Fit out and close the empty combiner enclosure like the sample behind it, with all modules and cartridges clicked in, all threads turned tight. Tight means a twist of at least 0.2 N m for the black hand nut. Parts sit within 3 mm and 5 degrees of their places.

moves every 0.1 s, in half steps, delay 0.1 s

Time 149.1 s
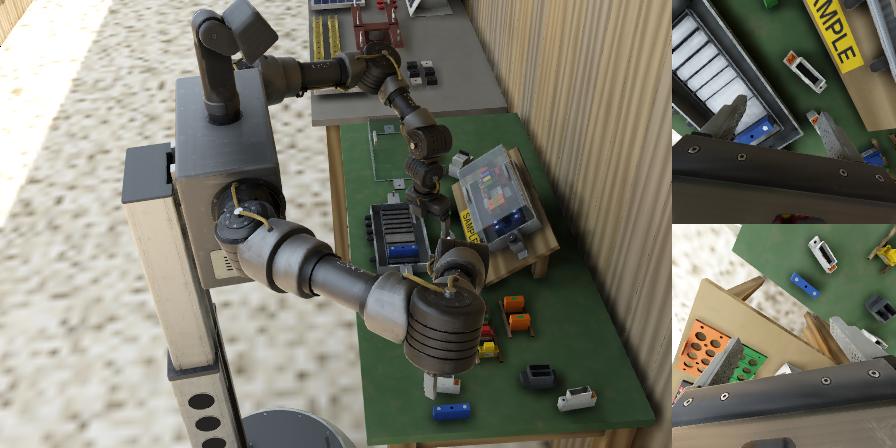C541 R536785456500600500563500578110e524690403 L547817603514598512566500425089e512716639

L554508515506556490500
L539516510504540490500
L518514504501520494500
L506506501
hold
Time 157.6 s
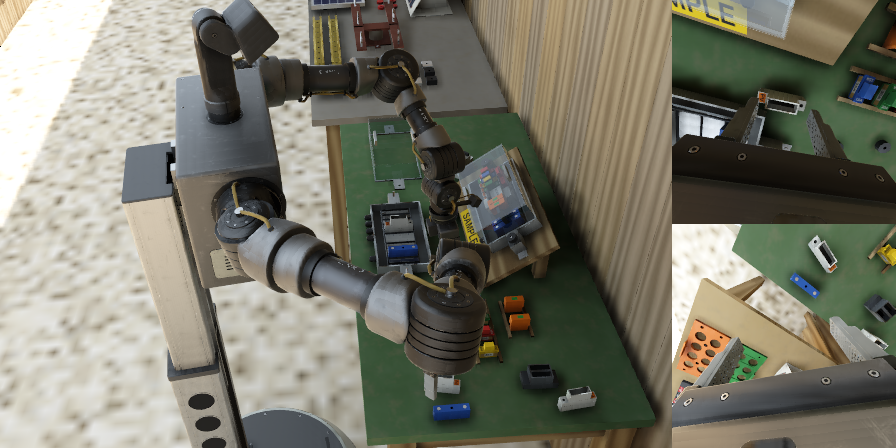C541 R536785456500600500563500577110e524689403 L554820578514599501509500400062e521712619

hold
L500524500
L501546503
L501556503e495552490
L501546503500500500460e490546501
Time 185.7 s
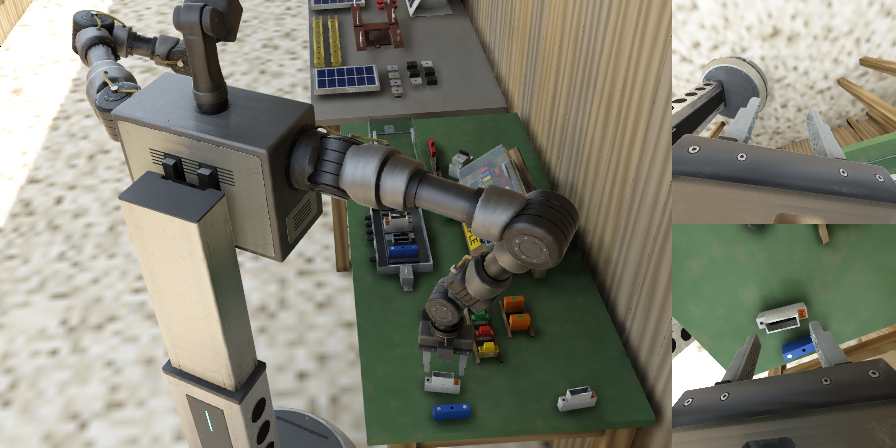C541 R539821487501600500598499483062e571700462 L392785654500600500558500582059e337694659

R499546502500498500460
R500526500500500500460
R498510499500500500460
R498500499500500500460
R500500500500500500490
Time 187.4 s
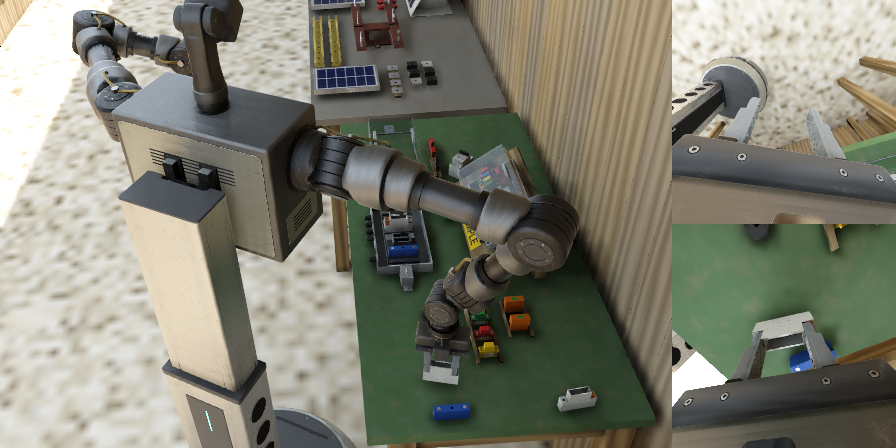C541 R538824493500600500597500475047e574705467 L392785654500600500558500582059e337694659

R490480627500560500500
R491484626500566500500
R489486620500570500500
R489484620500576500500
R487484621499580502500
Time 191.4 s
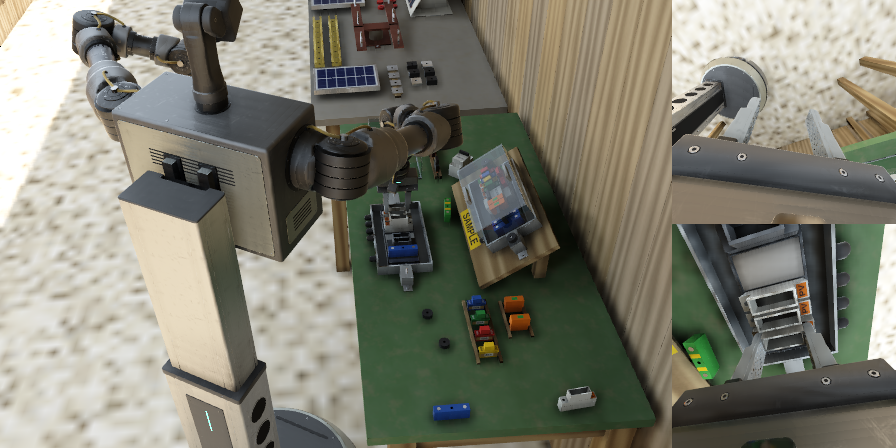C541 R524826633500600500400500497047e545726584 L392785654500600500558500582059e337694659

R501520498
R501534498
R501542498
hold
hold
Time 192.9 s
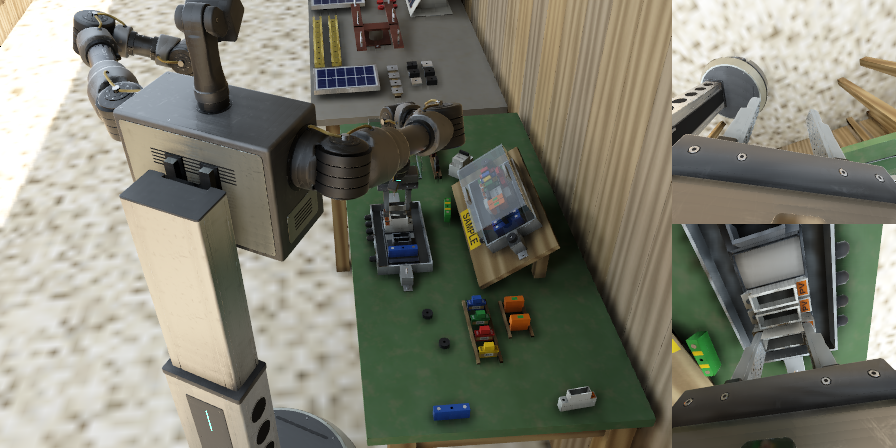C541 R525823633500600500400500497047e546725584 L393785655500600500557500582059e336694658

R499448497
R500462500
R501480503
hold
hold
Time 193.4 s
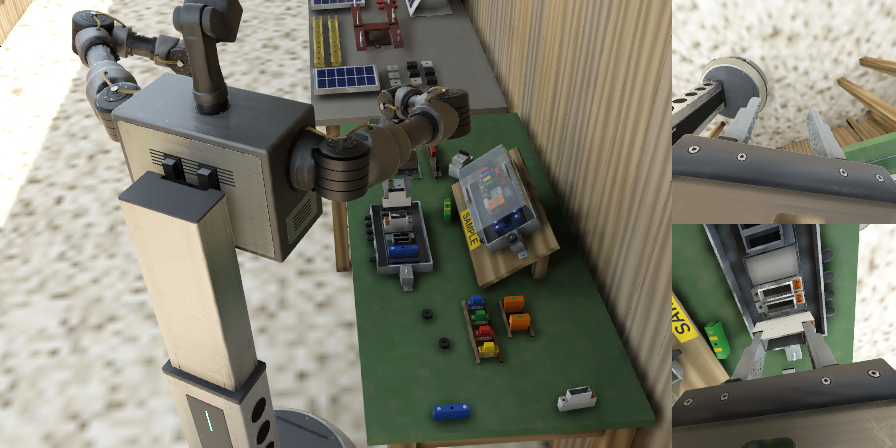C541 R524812633500600500400500497047e549718584 L392785654500600500557500582059e336694658

R498498499
hold
hold
R503518499
R503536499
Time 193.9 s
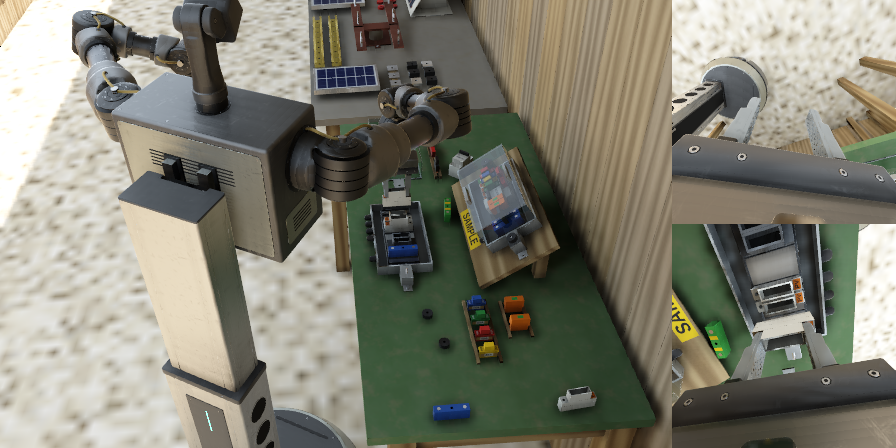C541 R524812633500600500400500497047e549718584 L392785654500600500557500582059e336694659

R501550498
R498550499
R498544499
R500538500
R502528501
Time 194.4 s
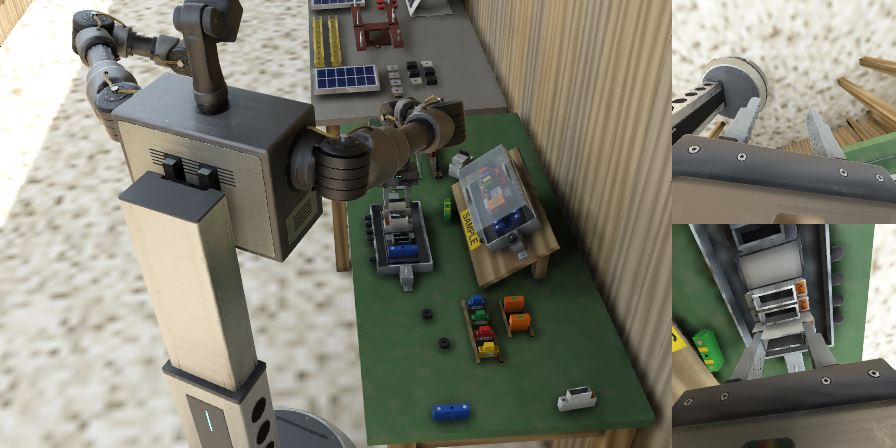C541 R524822632500600500400500497047e546724584 L392785654500600500557500582059e336694659

R500520500
R501510498
R500506496
R500508496
R500512500
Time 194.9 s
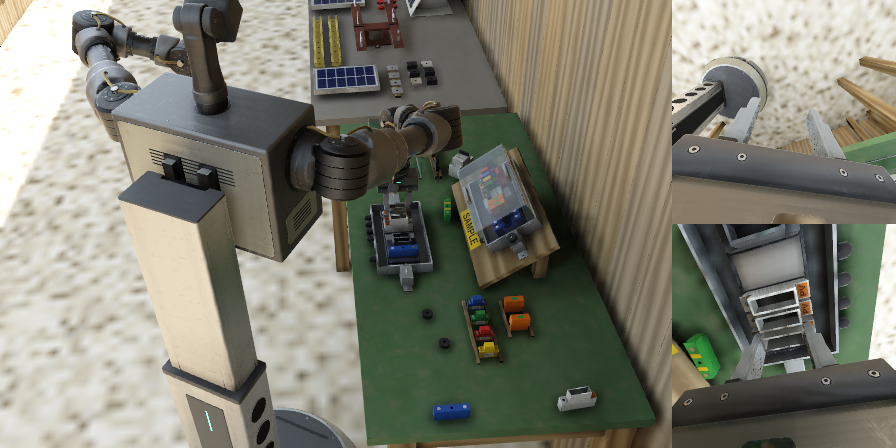C541 R524826632500600500400500497047e545727584 L392785654500600500557500582059e336694659

R499520502
R499530502
R500532500500500500500
hold
hold
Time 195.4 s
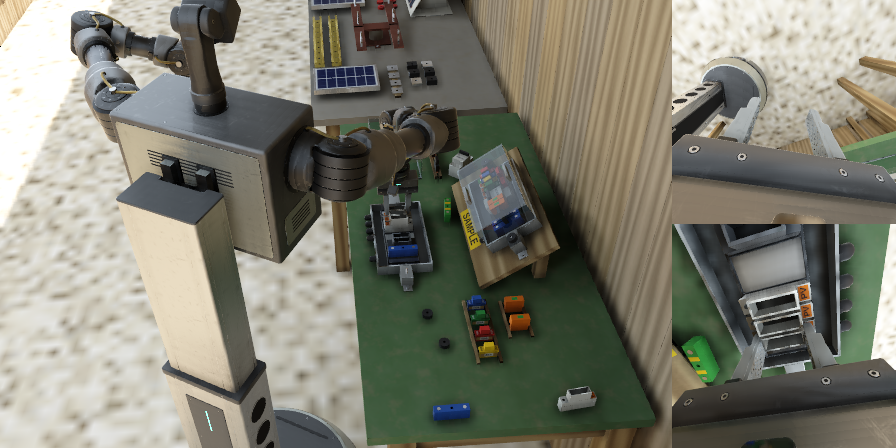C541 R524828632500600500400500497047e543728584 L392785653500600501558499582059e337694659

hold
hold
R500514500
R500502500
R500498500
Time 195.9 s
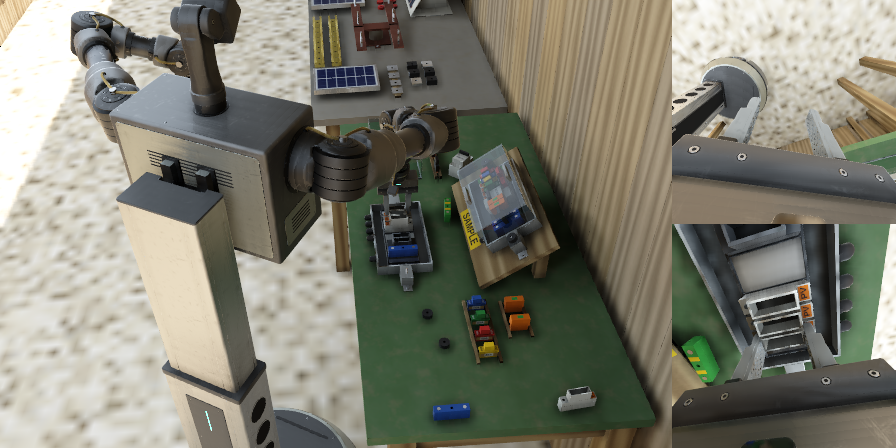C541 R524828632500600500400500497047e544728584 L392785654500600500557499582059e336694659

hold
hold
hold
hold
R500498500500500500512
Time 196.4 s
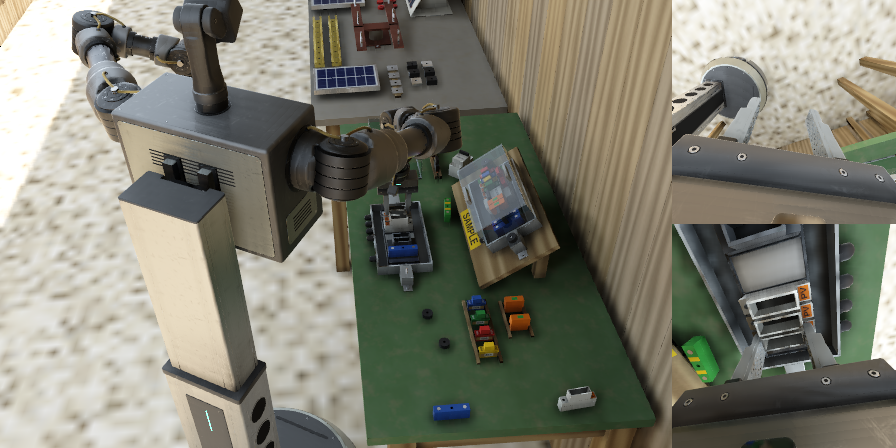C541 R524828632500600500400500497047e544728584 L392785654500600500557500582059e336694658

hold
hold
hold
R500486500500498500503e502484504
R501462498
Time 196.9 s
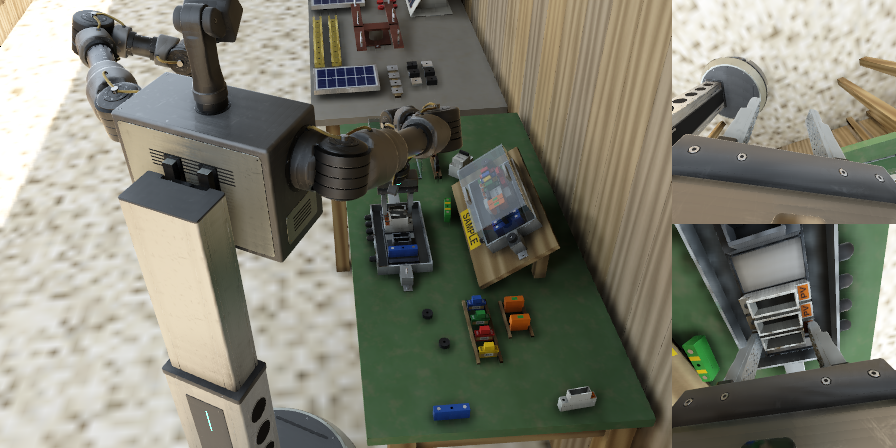C541 R524827632500600500400500497059e545728584 L392785654500600500557500582059e336694658

R514446478
R534450437
R555466400
R563484382
R567496377499498502500e585488397
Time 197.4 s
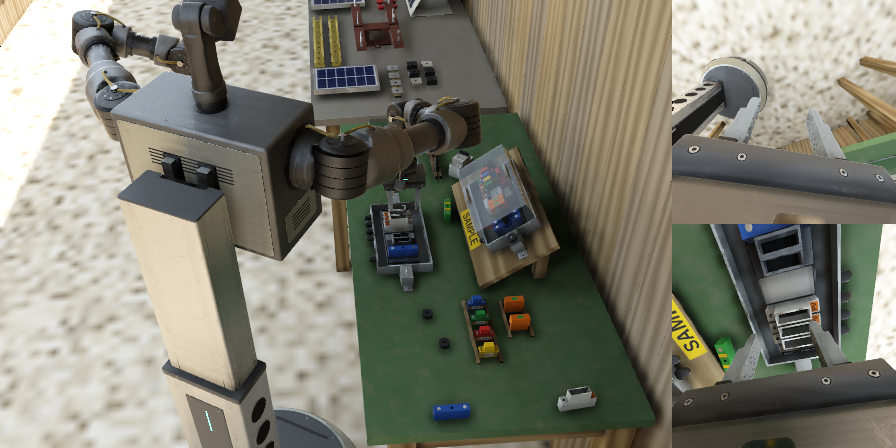C541 R530817622501600500400501496062e557721575 L392785655500600500558500582059e336694659

R565500376e575488394
R566498378e568482389
R564498377498498499500e560490380
R567500377500496500500e553488373
R565500376e542488371
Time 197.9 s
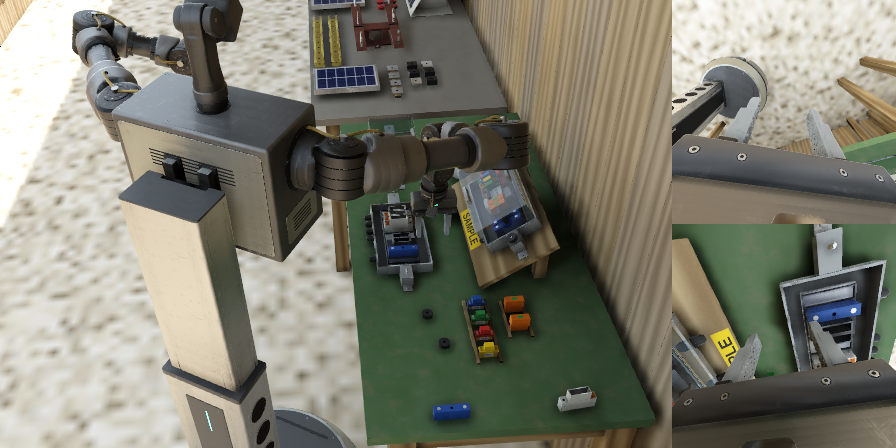C541 R547816592501600500400501495062e576718548 L392785655500600500557500582059e336694658

R568500375499496502500e534482368
R567500377e524480369
R567500377e515480366
R565498380500498500500e505478367
R566498378500496500500e495476370
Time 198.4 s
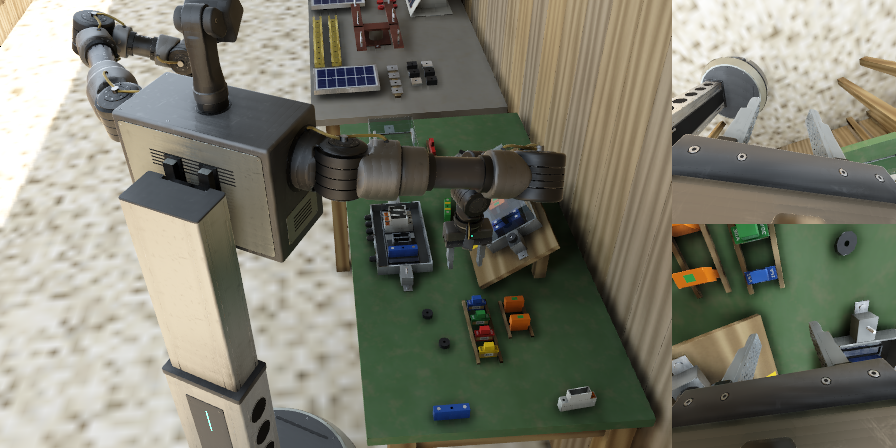C541 R563816561500600500400500492062e584714515 L392785654500600500557500582059e336694658

R565500376e488474375
R566500374500498500500
R566498378501498498500
R566498378
R566498378498496499500
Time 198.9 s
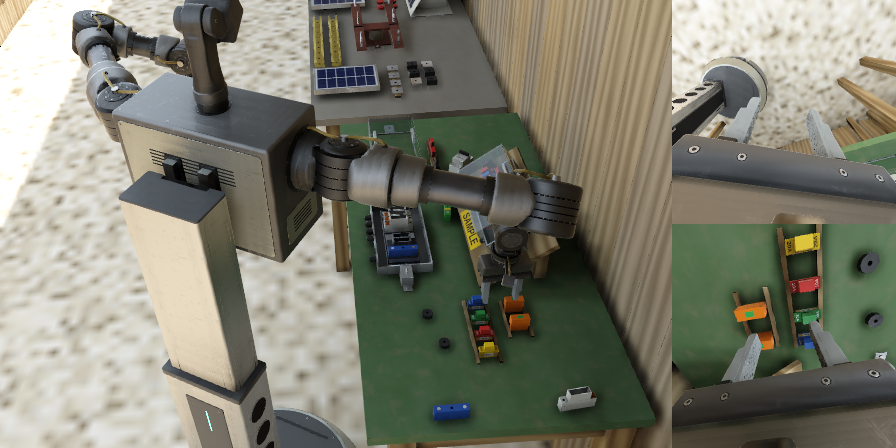C541 R580816531500600500401500490062e580707484 L392785654500600500557500582059e336694658

R567498377
R566498378500498500500
R567500377500498500500
R567500377
R565502380
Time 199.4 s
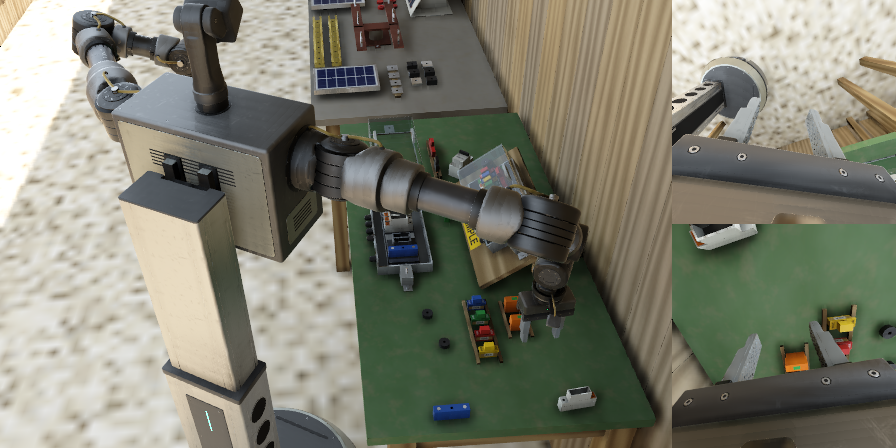C541 R596816501500600500401500487062e572702465 L392785654500600500557500582059e336694658

R563504382501498498500
R554512401
R539522430
R520524463
R508516486
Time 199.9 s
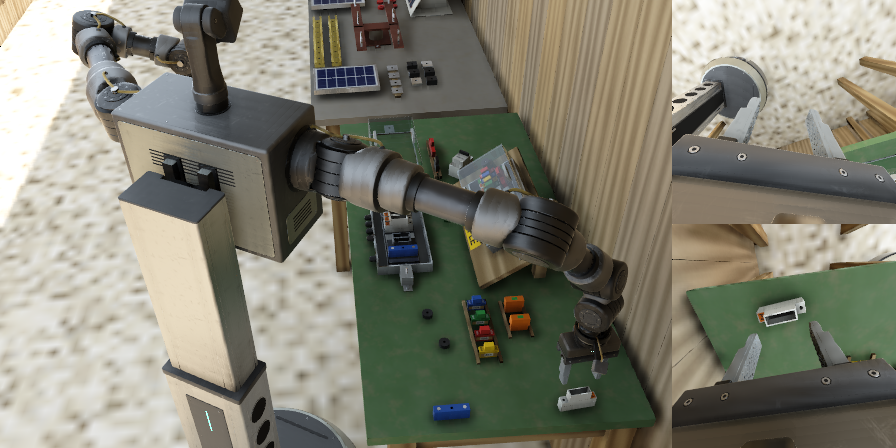C541 R610818475500600501401500486062e571701462 L392785654500600500557500582059e336694658

R501504498498500499500
hold
hold
hold
hold
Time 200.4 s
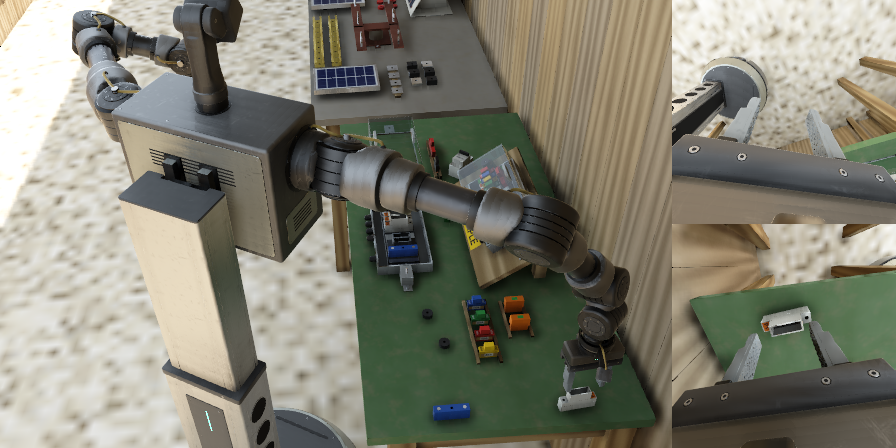C541 R611820473500600500401500486062e572702463 L392785654500600500557500582059e336694658

R499514502
R496530502500498500500
R496542502
R499542502
R500536500
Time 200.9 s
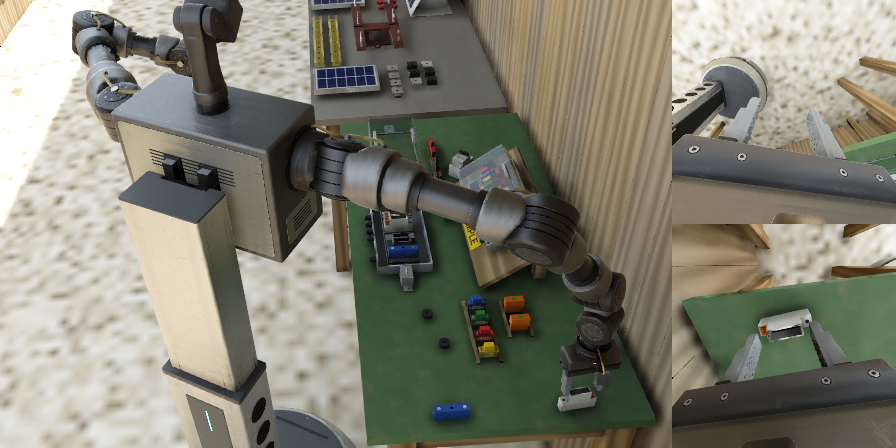C541 R611825473500600500401500485062e573704467 L392785654500600500557500582059e336694658

R498526499500500500460
R498514499500500500460
R498506499500500500460
R500500500500500500460
R500500500500500500490
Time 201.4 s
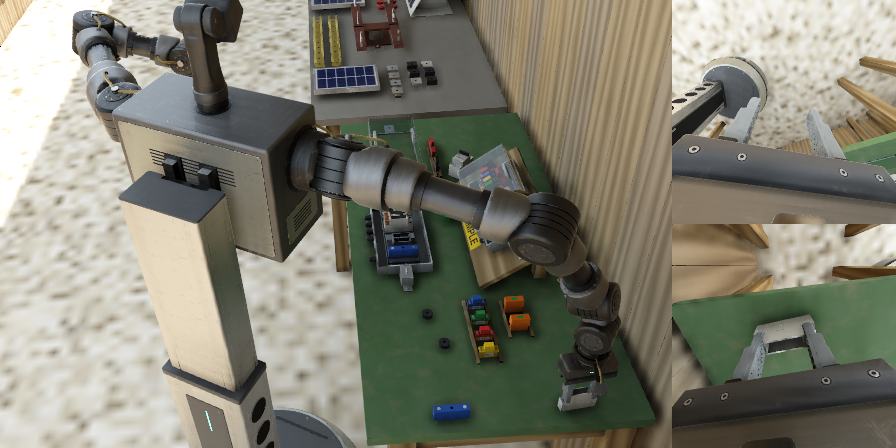C541 R611831473500600500401500485047e575707471 L392785654500600500557500582059e336694658

R500500500500500500490
R500500500500500500490
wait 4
R497476505500496500500
R492454516500490500500
R475440548500478500500
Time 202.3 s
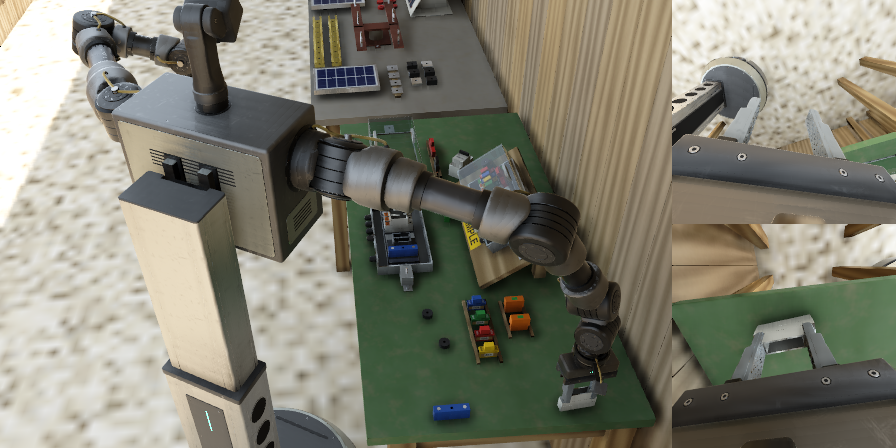C541 R610830473500600500401500484047e575707470 L392785654500600500557500582059e336694658

R456444583500468500500
R444458606500458500500
R440472616500452500500
R440484620500448500500
R440488620501444503500
